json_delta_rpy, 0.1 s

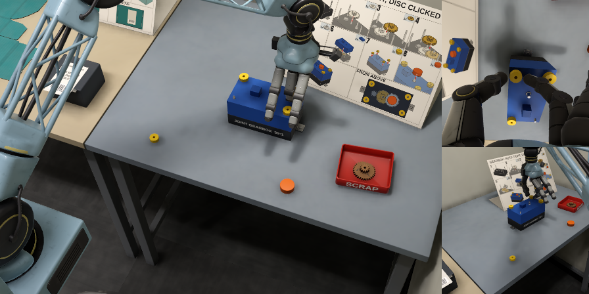R 749 -381 119, 0 0 -100, -100 -2 0, 29, tips 0 -27 176, 30 126 156, 0 26 177, -30 126 156. Base. Camera -259 -683 1291, 53 28 -80, 39 -92 -6

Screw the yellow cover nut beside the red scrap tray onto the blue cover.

{"arm": {"rotation": {"roll": 0.0, "pitch": 0.0, "yaw": 10.2}, "grip": 0.21, "index": {"index_x": 0.0, "index_y": -1.1, "index_z": 1.1}, "middle": {"middle_x": 0.0, "middle_y": -0.3, "middle_z": 1.0}}}
